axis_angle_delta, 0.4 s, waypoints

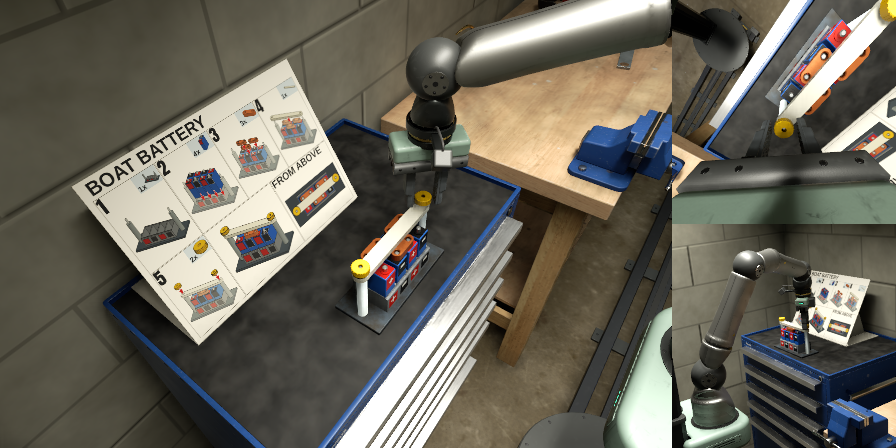R 526 115 1089, 0 0 -100, 71 70 0, 35. Camera 269 608 1603, 47 -51 -72, -78 -63 -7

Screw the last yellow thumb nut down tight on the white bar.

position: 0.0 -0.1 0.0; rotation: 0.00 0.00 1.00 29.8
